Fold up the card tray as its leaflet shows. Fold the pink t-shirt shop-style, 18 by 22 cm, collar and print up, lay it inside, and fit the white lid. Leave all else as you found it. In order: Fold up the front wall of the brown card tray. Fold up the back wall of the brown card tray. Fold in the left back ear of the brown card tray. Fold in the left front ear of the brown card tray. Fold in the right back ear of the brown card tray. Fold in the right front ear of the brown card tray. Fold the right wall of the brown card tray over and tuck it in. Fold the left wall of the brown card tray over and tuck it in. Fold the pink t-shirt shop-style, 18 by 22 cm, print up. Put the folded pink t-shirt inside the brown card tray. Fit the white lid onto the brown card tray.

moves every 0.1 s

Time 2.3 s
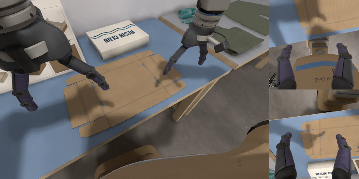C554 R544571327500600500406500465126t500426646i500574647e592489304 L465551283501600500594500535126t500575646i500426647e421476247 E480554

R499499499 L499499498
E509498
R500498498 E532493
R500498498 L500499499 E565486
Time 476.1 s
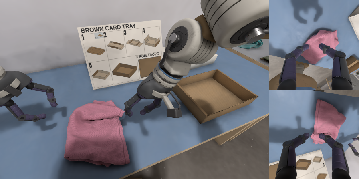C545 R504576301463593502412465467027t500478646i500522647e584504291 L429577304523597513546478586027t500522646i500478647e372506259 E500545

R531494510501500496500e516494492 L494493492500487501500
R531494510501500495500 L493493492500486501500t500499500
R531494510502500495500 L493492493500486501500
R531495510502500495500 L494492493500487501500
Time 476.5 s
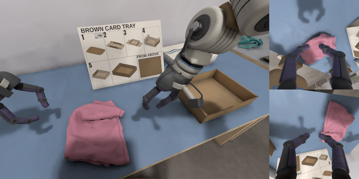C545 R517574306469595504410472467026t500479646i500522647e591502287 L426574301518597518527478594026t500522646i500478647e370505256 E500545

R525496507501500496500 L496494493500490502500
R518496505501500497500 L497495495500493501500
R509497502 L498497497500496501500
R503499500
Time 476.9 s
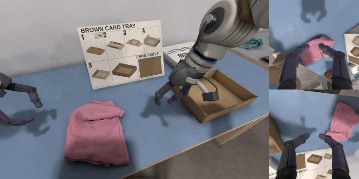C545 R525572309472596505409476466026t500479646i500522647e595501285 L424573299515597520517478596026t500521646i500478647e370505254 E500545

L501499499500500500500
hold
hold
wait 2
R500499498
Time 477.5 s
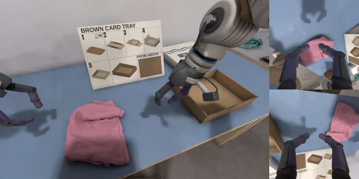C545 R525573309473596505409476466026t500479646i500522647e595501285 L424573299515597520517478596026t500521646i500478647e370505254 E500545

hold
hold
hold
B496502500
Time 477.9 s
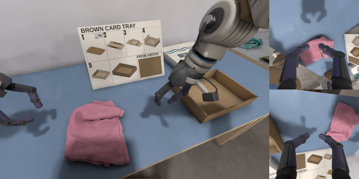C545 R525573308473596505409476466026t500479646i500522647e595501285 L424573299515597520517478596026t500521646i500478647e370505254 E500545

B485507499
B471513499
B462517498
B460518498
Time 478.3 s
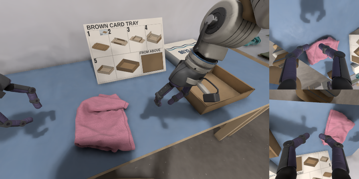C545 R525572308473596505409476466026t500479646i500522647e596501287 L424572299515597520517478596026t500521646i500478647e371505256 E500545

B466515499
B480509499
R503501504
hold
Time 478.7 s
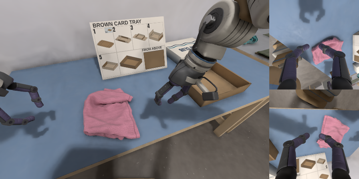C545 R525573309473596505409476466026t500479646i500522647e595501286 L424573300515597520517478596026t500521646i500478647e371505255 E500545

hold
hold
hold
hold
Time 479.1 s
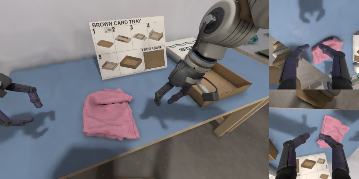C545 R525573309473596505409476466026t500479646i500522647e595501285 L424573299515597520517478596026t500521646i500478647e370505254 E500545

hold
R499500498501497500500 L507499502499499500500
R497501497502493500500 L513500505499497499500t500501500i500499500
R495503496504489501500 L519501510498496499500
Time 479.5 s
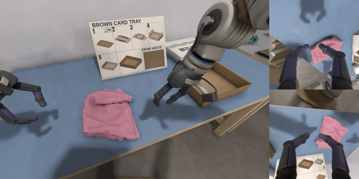C545 R523573308472596505412477459026t500479646i500522647e594501286 L427573301515597519514479597027t500522646i500478647e372503257 E500545

R493504496505486501500i500499500 L524502513498495499500t500502500
R492504496505485501500 L527502514498495499500
R492505495505485501500 L527502514497494498500i500499500
R492505495505485501500 L526502514497494498500t500501500
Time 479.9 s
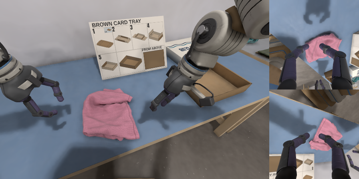C545 R520576307470595506423480439025t500479646i500521647e593502287 L438575308515598515505484599029t500523646i500477647e381499267 E500545

R492504496505485501500 L527502514498494498500t500501500i500498500
R492504496505485501500 L527501513498495498500t500501500e524495519
R492504495505485501500 L526502513498495498500t500502500e524496518
R492504495505485501500 L526502514498494498500t500501500
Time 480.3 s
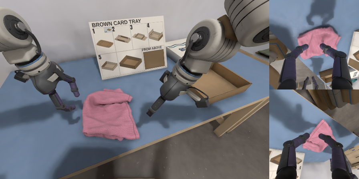C545 R516578305468594506440484422025t500479646i500521647e591503288 L450576314516598512497488599033t500525646i500476647e391497275 E500545

R491505495505484501500 L526502515498494498500t500501500i500499500
R491505496505485501500 L526502514498495498500t500501500
R491504496505485501500 L527502514498494498500t500502500i500498500
R492504495505485501500e495501502 L527502514497494498500
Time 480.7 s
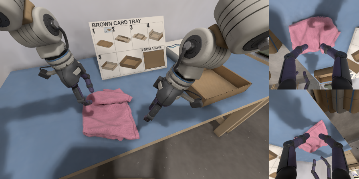C545 R512581304466594505460490409025t500479646i500521647e589504289 L461578321517598509488493599035t500527646i500474647e402498283 E500545

R492504495505485501500t500501500 L526502514497494498500
R491504496505485501500 L525502513498494498500
R491505496505484501500 L526503513498494498500t500501500i500498500
R491506496505484501500 L526503514498495498500
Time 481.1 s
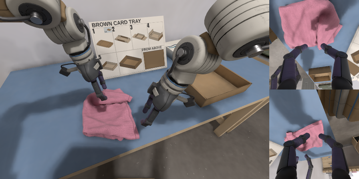C545 R508583302464593503482496402024t500480646i500521647e586505291 L472579327519598506479498598038t500528646i500473647e414500289 E500545

R492507496505485501500 L525504514498495499500
R491509495503485502500 L525507513499495500500
R491511495501485502500 L524509512500495500500
R491513496500484502500 L523512511500496500500
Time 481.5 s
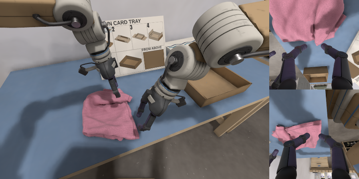C545 R504588301461592498505500400024t500480646i500521647e584508293 L483583333519598505472500596039t500528646i500472647e427503293 E500545

R491515496500484502500 L522514511500497501500
R491515496500484502500 L522515511500497501500
R491514496500485502500 L522515510501496501500
R493512496500487502500 L518511508501497501500
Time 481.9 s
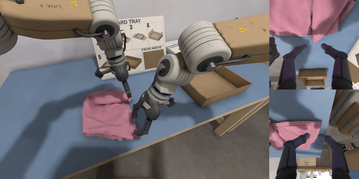C545 R500595299460591488528500404024t500480646i500521647e580514296 L492590338517598505467501595039t500528646i500472647e440509295 E500545

R495508497500491502500e495506503 L512507505501498501500
R497504497e496501501 L506503502
R498500498500499500500e497499500 L502501499
Re498500500
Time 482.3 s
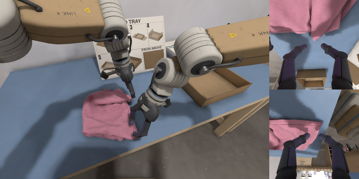C545 R499597298460591485534500406024t500480646i500521647e578514296 L495592339516599506466500594039t500528646i500472647e445512295 E500545

hold
L499498499
hold
R500498499 L498498499
hold
L498499498
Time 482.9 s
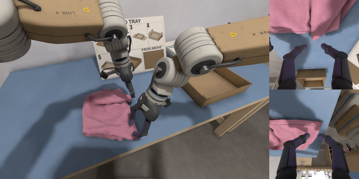C545 R499596298460591485534500406024t500480646i500521647e578514296 L495592339516599506466500594039t500528646i500472647e445512295 E500545

hold
hold
hold
R500501499 L499501499500503500500t500502500i500499499
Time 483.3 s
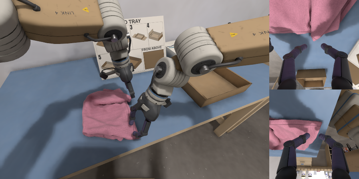C545 R499597299460591486534500406024t500480646i500521647e578514296 L494592339516599506467500594039t500528646i500472647e445512295 E500545

R499504499501500499500 L498504500500506499500t500504500i500497499
R499506499501500498500 L497507501500510499500t500503500
R498507500501500497500 L496509501500512500500t500503500i500497500
R498508500501499497500 L497510500500510500500
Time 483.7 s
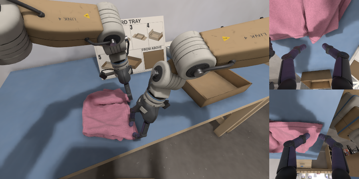C545 R498600299463592486534500406024t500480646i500521647e576515297 L493596340517598503481500598046t500532646i500469646e444513296 E500545

R499509499501500497500 L497512500500508500500t500501500
R499509499502500497500 L497513499
R499508499502500497500 L499512499
R499506499501500498500 L499510498
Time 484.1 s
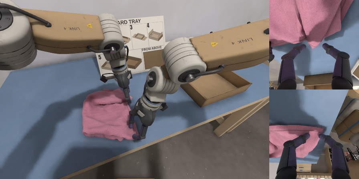C545 R498604299467594488534500406024t500480646i500521647e572516297 L493601340517598502486500599047t500533646i500468646e444517297 E500545

R499504499 L499507498
R499502499 L499503498
hold
hold
R500499499500500499500 Lt500499500i500501500
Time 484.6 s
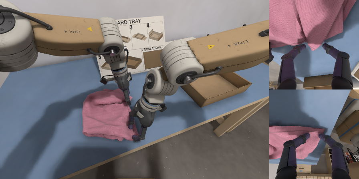C545 R498605299467594488534500406024t500480646i500521647e571517298 L493603340517598502486500599047t500533646i500468646e444518297 E500545

L499499499t500494499i500508499
Lt500495500i500504500
Lt500491498i500512497
L499499498t500497500i500502500
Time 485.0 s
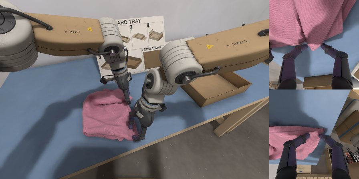C545 R498605299468594488534500406024t500480646i500521647e570517298 L492603340517598502486500599035t500526646i500475646e444518297 E500545

Lt500493499i500510498
L499499499t500499501i500500502
L499499499t500494499i500508499
L499499498500501500500t500484494i500522491
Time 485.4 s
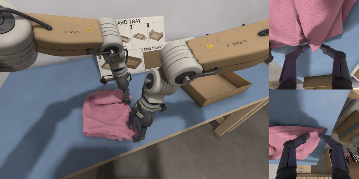C545 R498605299468594488534500406024t500480646i500521647e570517298 L492603340517598502486500599024t500521645i500481646e444518297 E500545

L499499498t500474488i500536481
L498499499t500477489i500531482
Lt500484493i500521489
L499500498t500485494i500520490
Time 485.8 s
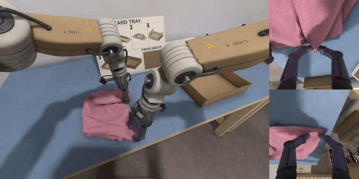C545 R498605299468594488534500406024t500480646i500521647e570517298 L492604340517598502487500599000t500510642i500494641e443518297 E500545

Lt500482491i500525486
Lt500480490i500527484
hold
L499499499t500476487i500531480
Lt500475486i500533478
L499500498t500475485
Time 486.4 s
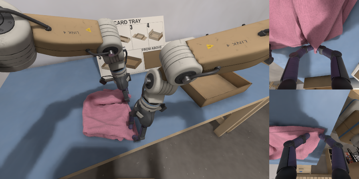C545 R498605299468594488534500406024t500480646i500521647e570517298 L492604340517598502487500599000t500510643i500494642e443518298 E500545

Li500534477
hold
hold
Lt500474485
hold
hold
Lt500474484i500534476
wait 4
R500501499
R499503500
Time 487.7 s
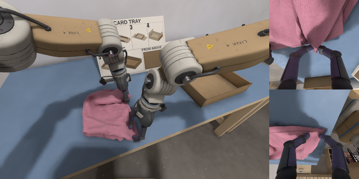C545 R498606299468594488534500406024t500480646i500521647e570517298 L491604340517598502487500599000t500509644i500494643e443518298 E500545

R498503500
R499504500t500499500
R500503499i500499500
Rt500497501
R500502499t500497501
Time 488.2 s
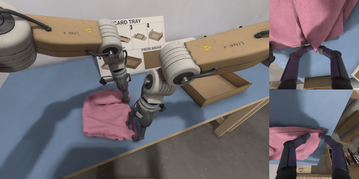C545 R497606300468594488534500406022t500481645i500520646e570518298 L491604340517598502487500599000t500509644i500494643e443518298 E500545

Rt500496501
hold
Rt500498501
R500501499t500505499i500491497
R500501500t500512496i500481493
R500502500t500520492i500471486
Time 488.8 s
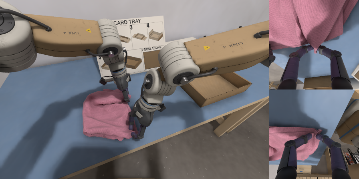C545 R497607300468594488534500406002t500489643i500508642e570518298 L492604340517598502487500599000t500509644i500494643e443518298 E500545

R499501500t500521490i500471484
R499500500t500516493i500479489
R499500501t500515494i500479490
R499501501
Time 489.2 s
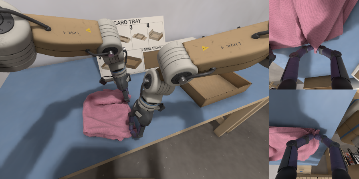C545 R497607301468594488534500406000t500491643i500508643e569518298 L491604340517598502487500599000t500509644i500494643e443518298 E500545

Rt500518491i500474486
R499502500t500519490i500473484
R499502501t500522488i500469481
R500501501500500500500t500524486i500466478
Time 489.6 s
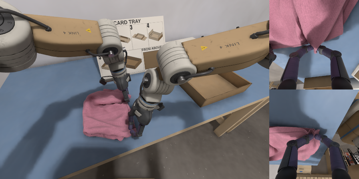C545 R496607301468594488534500406000t500491643i500508643e569518298 L491604340517598502487500599000t500509644i500494643e443518298 E500545

R500501501t500525485i500465477
R499502501i500465476
R499502501
hold
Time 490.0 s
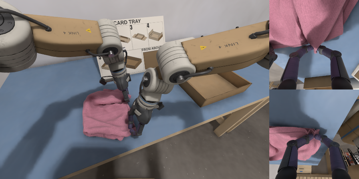C545 R496607302468594488534500406000t500491643i500508643e569519298 L491604340517598502487500599000t500509644i500494643e443518298 E500545

hold
hold
R501501499
hold
R500502499
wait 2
R500501499 L499498499
R500500499 L499497499
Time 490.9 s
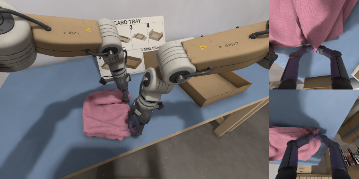C545 R496607302468594488534500406000t500491643i500508643e569519298 L491604340517598502487500599000t500509644i500494643e443518298 E500545

R500499499 L498496499
R500497499 L498496499
R500496498 L499496499
R500495498 L499496499
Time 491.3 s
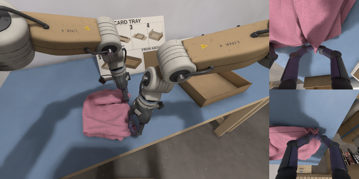C545 R496606302468594488534500406000t500491643i500507643e569518298 L491603340517598502487500599000t500509644i500494643e443517297 E500545

R500495499 L498496499
R500495499 L498495499
R500495499 L499495499
R499494499 L498495499
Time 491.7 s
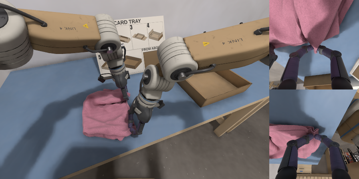C545 R496604302468594488534500406000t500491643i500507643e569517298 L490601340517598502487500599000t500509644i500494643e442517297 E500545

R496491498 L494492499500499499500
R493487497 L490489499501498498500
R489483495 L485485500501498498500e484489498
R487480494500500501500 L481481500500498498500
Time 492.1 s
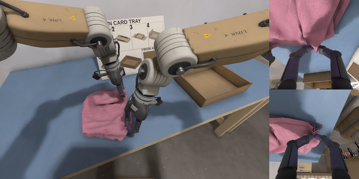C545 R493598301468594488534500406000t500491643i500507643e567514297 L486596341520598504484499599000t500509644i500494643e437513297 E500545

R486479493 L479479500500497497500
R485479493499500501500 L479479500500497497500
R485479494 L479480501500497498500
R486479494500500501500 L481480501500498498500
